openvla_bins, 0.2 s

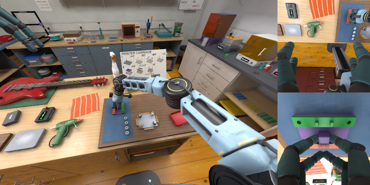R -163 96 657, -29 71 64, 17 70 -70, 16, tips 19 -15 131, 19 17 131, -19 5 127, -19 -7 127. L -372 -133 265, 0 70 71, 98 -12 12, 112, tips 19 66 131, 19 -66 131, -19 -66 131, -19 66 131. Base. Head -10 45. Camera 1447, 0 -70 -71

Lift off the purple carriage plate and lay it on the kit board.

128 128 128 128 129 128 3 128 128 128 129 128 128 128 128 128 128 128 128 128 128 128 128 128 128 255 128 128 128 128 128 128 128 128 128 128 128 128 128 128 128 128 128
